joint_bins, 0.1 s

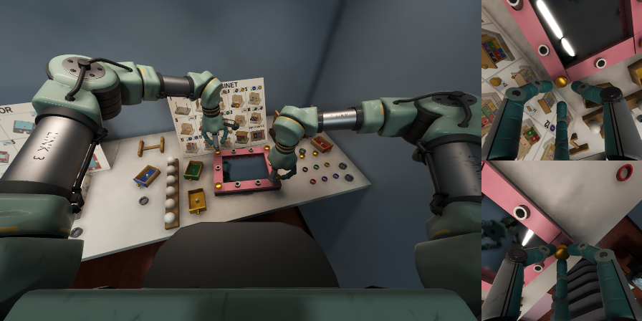R joints 94 33 -106 112 -119 92 31, 442 -139 878, -2 -2 -100, -94 -35 3, 21, tips 0 -19 145, 16 10 145, -15 9 145. L joints 102 15 -120 72 -93 82 -144, 590 100 903, 0 0 -100, -99 -16 0, 36, tips 0 26 146, 22 -13 147, -22 -13 146. Torso joints 348. Base. Head 0 50. Camera 104 -1 1378, 64 0 -77, 0 -100 0

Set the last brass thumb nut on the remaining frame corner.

126 128 127 127 127 127 129 10 128 128 128 128 128 128 128 128 128 128 128 128 128 128 128 128 64 128 128 128 128 128 128 128 128 128 128 128 128 128 128 128
